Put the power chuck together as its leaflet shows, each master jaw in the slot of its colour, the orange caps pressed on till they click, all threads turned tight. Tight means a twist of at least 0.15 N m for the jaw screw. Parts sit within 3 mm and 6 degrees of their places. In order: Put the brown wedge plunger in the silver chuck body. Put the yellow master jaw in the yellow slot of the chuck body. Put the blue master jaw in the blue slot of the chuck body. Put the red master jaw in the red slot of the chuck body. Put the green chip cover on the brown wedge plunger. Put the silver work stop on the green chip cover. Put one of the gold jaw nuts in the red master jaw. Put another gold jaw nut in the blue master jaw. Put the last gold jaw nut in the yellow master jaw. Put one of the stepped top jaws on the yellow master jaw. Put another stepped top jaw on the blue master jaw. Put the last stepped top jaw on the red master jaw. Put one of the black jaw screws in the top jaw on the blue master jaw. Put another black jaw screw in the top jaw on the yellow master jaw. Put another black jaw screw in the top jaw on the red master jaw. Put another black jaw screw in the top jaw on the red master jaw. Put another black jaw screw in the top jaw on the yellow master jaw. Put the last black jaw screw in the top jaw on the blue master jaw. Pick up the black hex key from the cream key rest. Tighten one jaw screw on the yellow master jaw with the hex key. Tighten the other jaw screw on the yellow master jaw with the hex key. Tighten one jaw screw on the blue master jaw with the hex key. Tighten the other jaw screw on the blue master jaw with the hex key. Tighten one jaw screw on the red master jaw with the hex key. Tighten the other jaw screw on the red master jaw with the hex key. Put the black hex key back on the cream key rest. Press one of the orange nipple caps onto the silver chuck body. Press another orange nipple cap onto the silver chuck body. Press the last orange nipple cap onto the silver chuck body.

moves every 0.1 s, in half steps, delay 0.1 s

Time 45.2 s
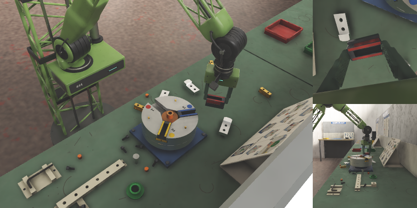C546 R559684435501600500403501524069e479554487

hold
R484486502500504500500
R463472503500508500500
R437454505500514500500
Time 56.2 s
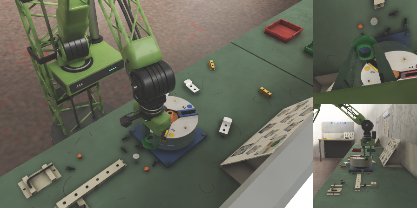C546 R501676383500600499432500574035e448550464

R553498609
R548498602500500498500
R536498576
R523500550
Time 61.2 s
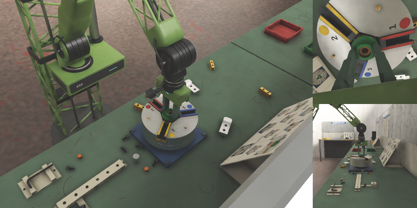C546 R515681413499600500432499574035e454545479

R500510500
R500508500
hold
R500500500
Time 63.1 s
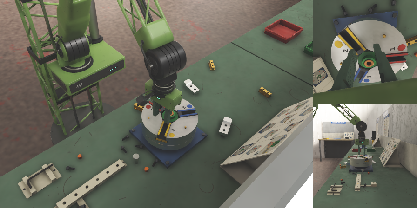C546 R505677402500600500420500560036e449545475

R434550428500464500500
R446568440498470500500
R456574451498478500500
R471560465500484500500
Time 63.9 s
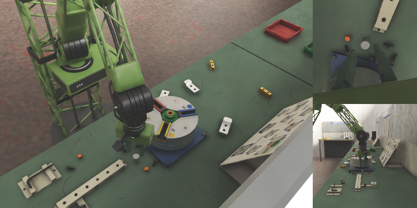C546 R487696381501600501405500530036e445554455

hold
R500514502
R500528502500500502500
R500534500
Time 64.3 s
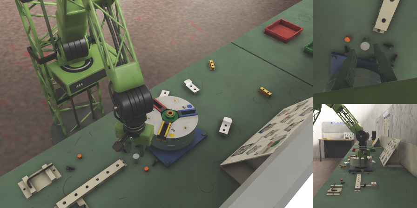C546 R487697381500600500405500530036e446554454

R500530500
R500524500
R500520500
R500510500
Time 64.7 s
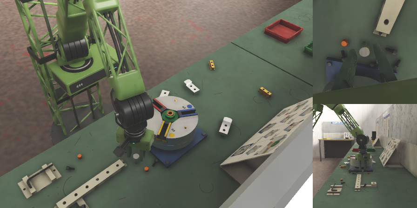C546 R487704381499600500405499530036e448557451

hold
R500500500
R500500500498500500464
hold
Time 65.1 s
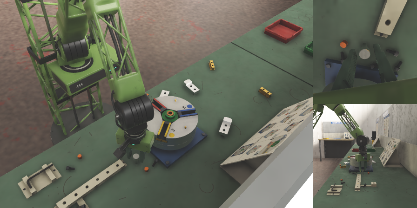C546 R487705381500600500405500530036e448558451

hold
hold
hold
hold
R500492500
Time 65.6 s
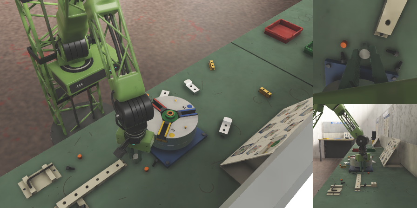C546 R487705381500600499405500530021e448558451

R500478500
R500466500
R500464500
R500474500
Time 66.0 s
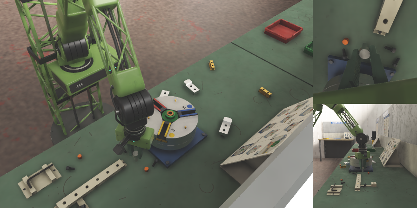C546 R487700381500600499405500530021e447556453

hold
hold
R500500498
hold
hold
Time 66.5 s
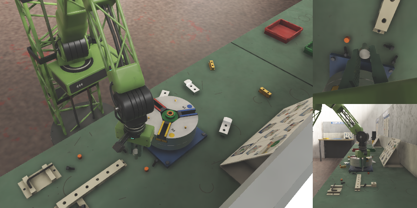C546 R487697381500600499405500530021e446555455

R505482507
R512462514
R521434525
R530420533
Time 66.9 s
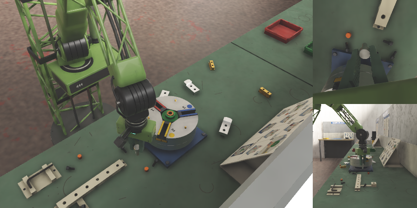C546 R488692383500600499405500530021e445553457

R540412546
R549418555
R561440567502500500500
R568462576
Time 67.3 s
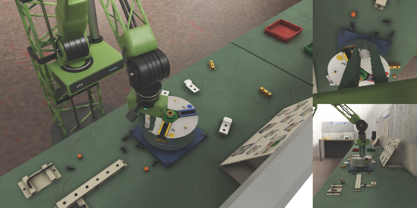C546 R497674393500600499405500530021e444546471

R572484579
R566494576
R549498555
R531500535502500498500
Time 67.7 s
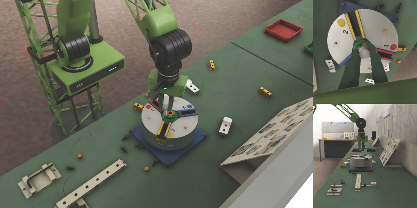C546 R512671410499600499405499530021e449543481

R516500516
R507500507
hold
hold
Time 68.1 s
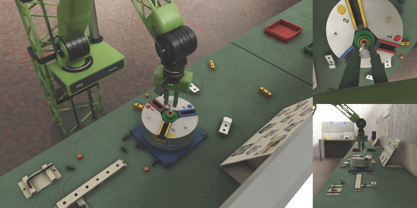C546 R515671413500600500405500530021e450542483

hold
R502504500
R502510500
R502512500
R500512500
R500510500
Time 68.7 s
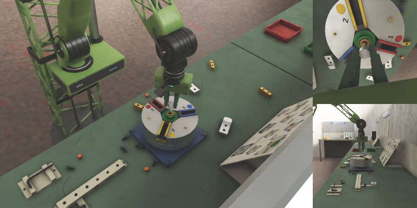C546 R515673413500600500405500530021e451543482

R500510500
R500510500
R500510500
R500510500
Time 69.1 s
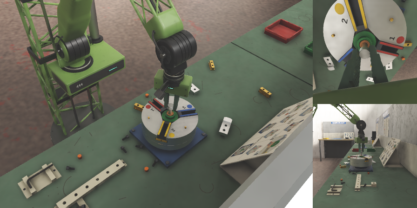C546 R515675413500600500405500530021e452544482

R500510500
R500510500
R500510500
R500510500
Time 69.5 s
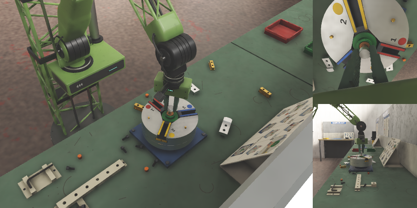C546 R515677413500600500405500530021e453544481

R500512500
R500512500
R500510500
R500510500
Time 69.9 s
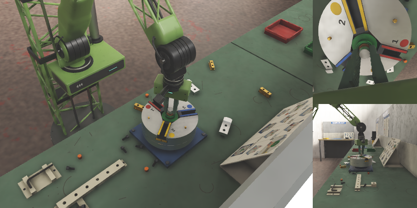C546 R515680413500600500405500530021e454545480

R500510500
R500510500
hold
hold
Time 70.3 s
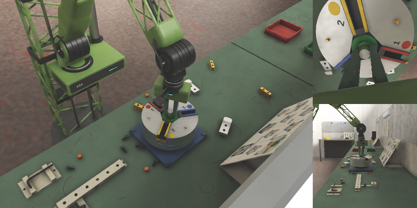C546 R515681413500600500405500530021e454545479

R500500500
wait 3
R500500500500500500510
R500500500500500500507
hold
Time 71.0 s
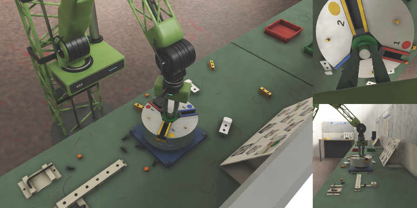C546 R515681413500600500405500530030e454545479

hold
hold
hold
R500482500
R495468505500494500500
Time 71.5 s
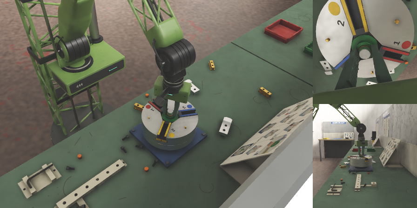C546 R515681413500600500405500530028e454545479

R476468525500472500503
R459482545500448500504
R445490561500432500500
R438498568500424500500
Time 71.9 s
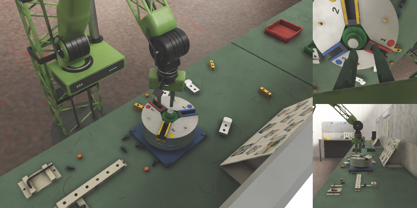C546 R509676419500600500400500504032e449541485

R433508569500420500500
R433516569500420500500
R438540568500424500500
R440568564502426502503
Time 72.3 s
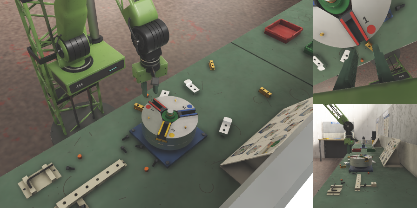C546 R495678434501600500415500448032e439535495

R448588553502436502500
R457592544500448500500
R469576534500462500500
R481554521500476500500
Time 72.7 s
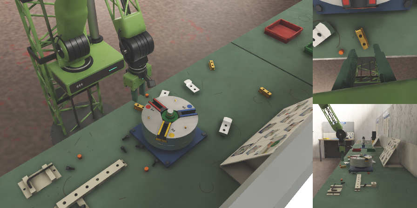C546 R485696445500600500445500416035e441536493

R490528511500488500500
R495510505
hold
R500500500
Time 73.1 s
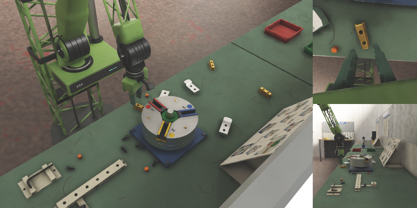C546 R483702447500600500452500412035e444538490

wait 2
R500514498500500500494
R500528498500500502491
R502534498
R502528500
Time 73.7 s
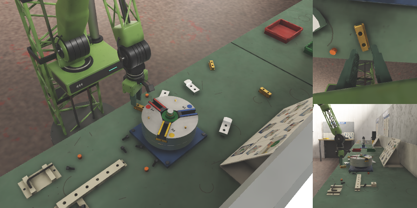C546 R483705447500600500452500412026e446540487

R500524500
R500520500
R500512500
hold
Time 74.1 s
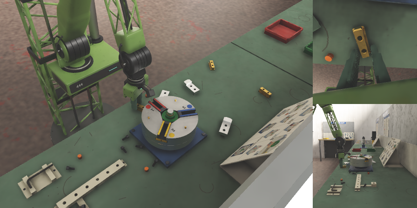C546 R483710447500600500452500412026e450542483

hold
R500498500500500500474
hold
R500500500
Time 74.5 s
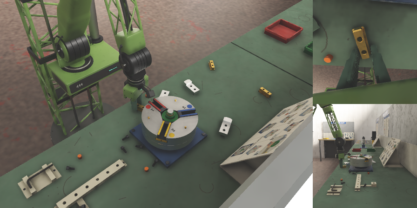C546 R483711447500600500452500412025e450542483

hold
R500498500
R500486500
R500472500
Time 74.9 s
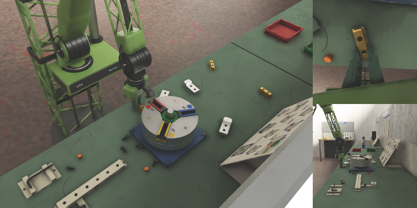C546 R483711447499600500452500412014e450542483

R500464500
R500466500
R500478500
hold
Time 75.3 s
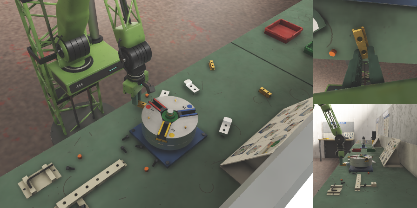C546 R483704447500600500452500412014e446539488

hold
hold
R505482495500508500500
R510464489500520500500
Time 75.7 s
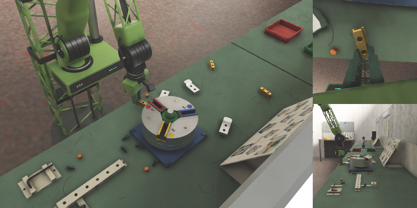C546 R483703447499600500452500412014e445539489

R516442484500532498500
R521432481500538498500
R519440482500534500500
R512458488500524500500
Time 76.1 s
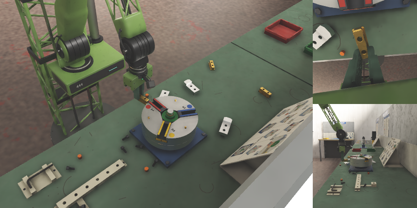C546 R486692444500600500435500424014e440536494

R507480493500512500500
R502490498
hold
hold
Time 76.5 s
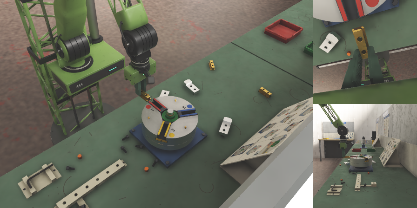C546 R488686442500600500427500432014e438535497

hold
R507498493500502500500
R512498488
R512498488
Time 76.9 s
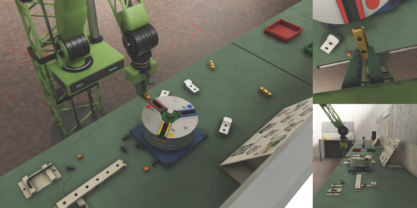C546 R489686441500600500426500432014e438535497

R510498489
R510498489
R512500488
R515500482
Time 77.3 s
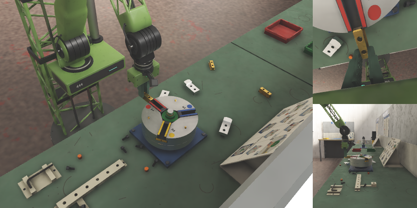C546 R491686439500600500426500432014e440536495

R519500479
R522500477
R519498480
R512498488
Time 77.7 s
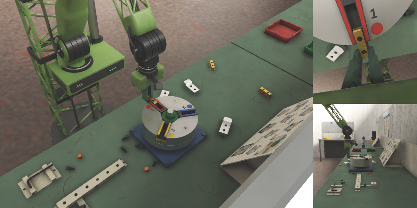C546 R495686434500600500426500432014e442537492

hold
hold
hold
R500500500500500498510
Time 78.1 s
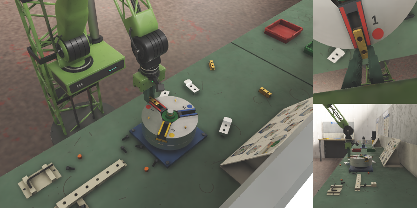C546 R496686433500600500426500432014e443538491

R498500500500500500504
R498500502500500500500
R492500511
R483500518
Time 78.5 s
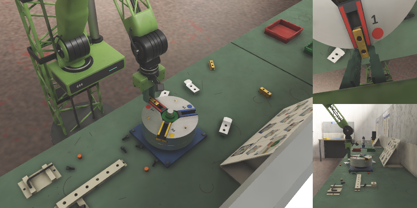C546 R496686434500600500426500432018e443538491

R481498521
R483500518500500500482
R488502512
R495506503
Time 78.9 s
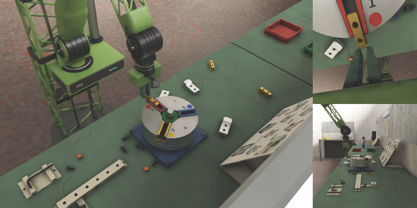C546 R492686438500600500426500432005e441536494

R505504495
R510502489
R512500490
R512500490
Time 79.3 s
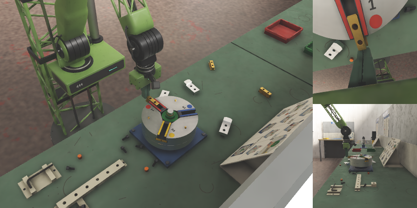C546 R493687437500600500426500432000e441536493

R512500488
R510500487
R510500487
R510500489
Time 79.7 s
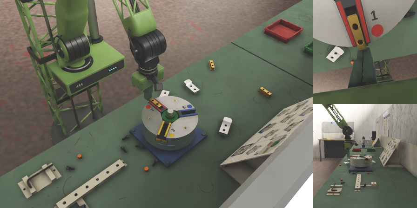C546 R495687434500600500426500432000e443537491

R507502493
hold
hold
hold
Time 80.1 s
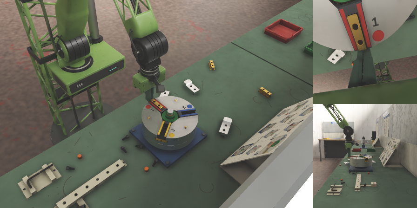C546 R496687433500600500426500432000e444538490

R495484505
R495466509500500500510
R520458501500504500507
R557466486500510500510
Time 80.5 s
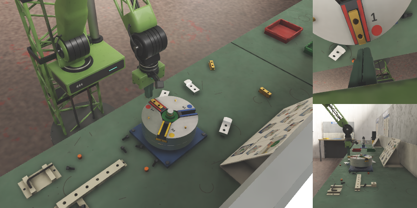C546 R496682434500600500426500433003e442537493

R591482469500514500500
R609492461500516500505
R619502457500516500500
R613502460500514500507
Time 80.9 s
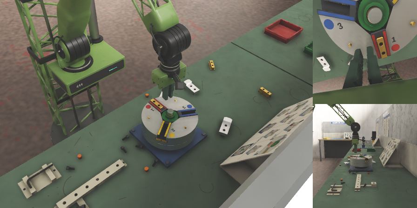C546 R516679427500600500419500441014e450540490

R585500470500512498500
R557500480500508498500
R528498490
hold
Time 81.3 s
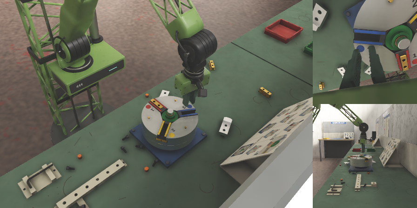C546 R532678422500600501415500447018e462547483

hold
hold
B500501501
B500507510
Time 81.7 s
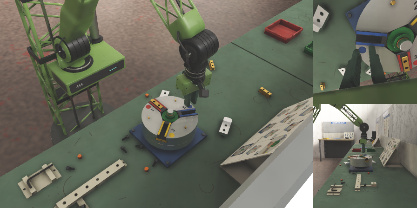C546 R533679421500600500415501447018e463547483

B500518527
B500530545
B501538558
B503541562
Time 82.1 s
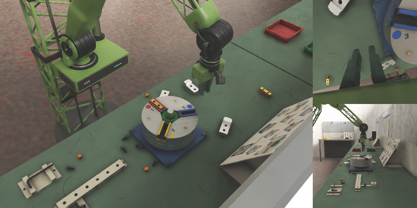C546 R551679442500600501421501439018e472547493

B505538558
B505530546
B504518529
hold
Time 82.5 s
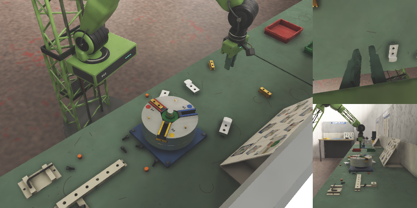C546 R578679478500600500431500427018e493547518

hold
hold
hold
hold
